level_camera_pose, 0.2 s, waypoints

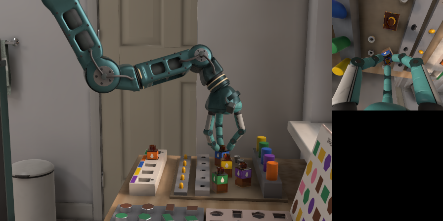R 153 353 1318, 0 100 0, -91 0 41, 25, tips 0 -20 152, 18 10 152, -18 10 153. Base. Camera 422, 0 19 98, 100 0 0
R538588580500600500409500541025t500500500i500500500m500500500 B500500500

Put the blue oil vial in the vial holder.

R538588580500600500409500541018t500504500i496498500m504497500
